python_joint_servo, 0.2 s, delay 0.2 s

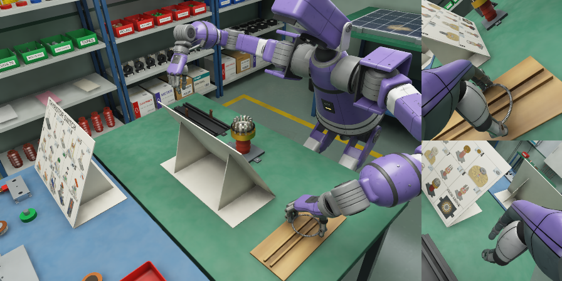R joints 146 96 -93 104 103 -75 -16, 436 -437 202, 0 0 -100, 91 42 0, 11, tips 15 29 124, 15 66 126, 7 44 74, -10 40 66. L joints 117 62 -97 85 125 -66 -78, 509 260 24, 0 0 -100, 0 100 0, 78, tips 15 -2 125, 21 -95 126, 4 -97 126, -13 -92 122. Torso joints 336. Base. Camera 1094 594 794, -49 -65 -58, -76 64 -7
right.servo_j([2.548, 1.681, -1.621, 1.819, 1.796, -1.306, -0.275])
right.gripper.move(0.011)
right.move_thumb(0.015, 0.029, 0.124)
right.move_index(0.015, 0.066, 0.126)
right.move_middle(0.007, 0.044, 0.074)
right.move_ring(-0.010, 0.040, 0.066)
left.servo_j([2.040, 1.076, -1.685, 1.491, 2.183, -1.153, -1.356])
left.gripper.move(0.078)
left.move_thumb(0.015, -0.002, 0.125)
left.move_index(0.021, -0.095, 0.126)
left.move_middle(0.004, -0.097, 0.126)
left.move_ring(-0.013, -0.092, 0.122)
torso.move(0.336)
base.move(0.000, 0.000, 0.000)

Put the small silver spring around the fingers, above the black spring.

right.servo_j([2.548, 1.682, -1.621, 1.819, 1.796, -1.306, -0.276])
right.gripper.move(0.010)
right.move_middle(0.006, 0.044, 0.074)
left.servo_j([2.088, 1.091, -1.655, 1.520, 2.177, -1.207, -1.300])
left.gripper.move(0.063)
left.move_thumb(0.016, -0.023, 0.125)
left.move_index(0.020, -0.083, 0.127)
left.move_middle(0.004, -0.090, 0.126)
left.move_ring(-0.012, -0.087, 0.122)
